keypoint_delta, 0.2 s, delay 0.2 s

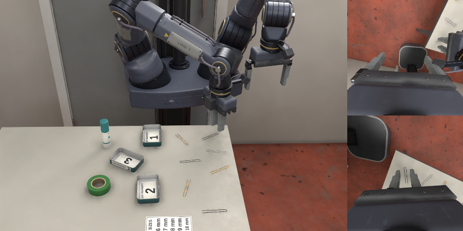R 142 747 987, 1 100 0, 51 0 -86, 26. L 289 627 1045, 0 100 0, -98 0 -22, 110. Camera 785, 0 58 81, 100 0 0

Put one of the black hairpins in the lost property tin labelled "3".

R499507500506500493496500508 L500500500500500500500500500
